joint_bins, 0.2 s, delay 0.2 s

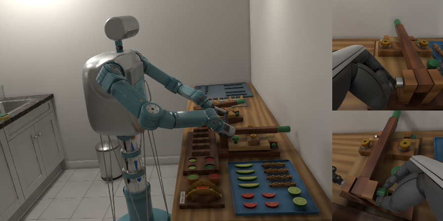R joints 54 36 -65 70 88 -43 39, 551 -130 108, -23 72 -66, 94 0 -34, 7, tips 15 31 124, 16 62 125, 6 45 63. L joints 48 20 -69 84 18 -45 101, 549 -16 106, 12 -66 -74, -96 -25 7, 0, tips 21 -44 80, 17 -49 125, 6 -44 75. Torso joints 437. Base. Camera 532 -1556 734, -17 93 -31, 98 15 -11

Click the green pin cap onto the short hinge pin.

128 128 128 128 128 128 128 29 128 127 128 128 130 128 128 128 128 128 128 128 128 128 128 128 0 128 128 128 128 128 128 128 128 128 128 128 128 128
